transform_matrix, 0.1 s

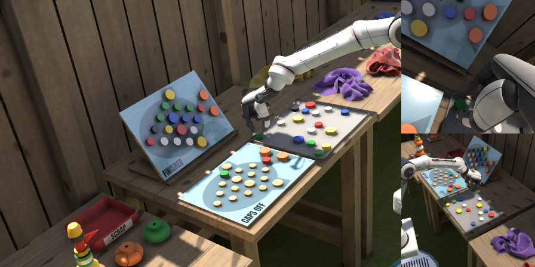R 702 267 865, 0 0 -100, 100 8 0, 21, tips 21 37 177, 21 96 178, 9 62 105, -14 57 94, -30 55 85. Base. Camera -575 1289 1764, 75 -46 -47, -58 -80 -16
matrix: -0.078 0.997 0.003 0.702 0.997 0.078 -0.005 0.267 -0.005 0.003 -1.000 0.865; gripper: 0.021; thumb: 0.021 0.037 0.177; index: 0.021 0.096 0.178; middle: 0.009 0.062 0.105; ring: -0.014 0.057 0.094; little: -0.030 0.055 0.085
base: 0.000 0.000 0.000

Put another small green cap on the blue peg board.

matrix: -0.079 0.997 0.003 0.702 0.997 0.079 -0.005 0.267 -0.005 0.003 -1.000 0.862; thumb: 0.021 0.037 0.176; index: 0.022 0.096 0.178; ring: -0.014 0.058 0.094
